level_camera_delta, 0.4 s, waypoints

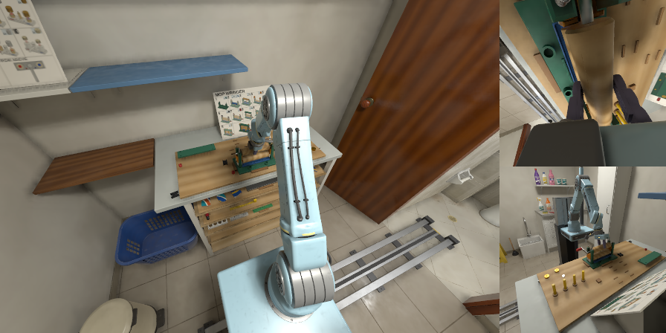R 26 581 674, -12 95 28, -34 -30 89, 39. Base. Camera 1543, 0 72 70, 100 0 0

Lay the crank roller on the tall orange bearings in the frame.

R501510500500500500461
